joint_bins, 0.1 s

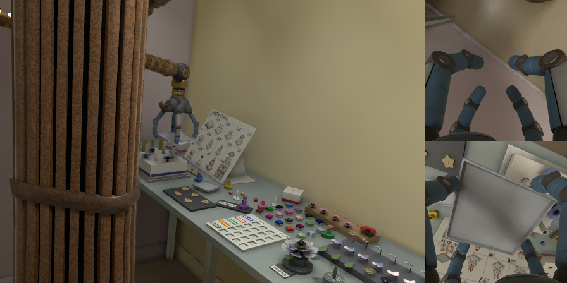R joints -70 58 112 99 -54 -77 -59, 571 -123 211, -1 0 -100, 94 34 -1, 146, tips 0 -85 179, 82 -1 179, 0 81 180, -84 -2 180. L joints 88 73 -117 123 60 -78 82, 456 424 321, 0 0 -100, -77 -64 0, 60, tips 0 40 179, 40 0 179, 0 -40 179, -39 0 179. Torso joints 706. Base. Camera -1315 -587 709, 96 15 -25, 18 -98 10

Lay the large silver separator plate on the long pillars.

130 130 124 118 123 130 135 172 128 128 128 128 128 128 128 128 128 128 128 128 128 128 128 128 128 128 128 79 128 128 128 128 128 128 128 128 128 128 128 128 128 128 128 128
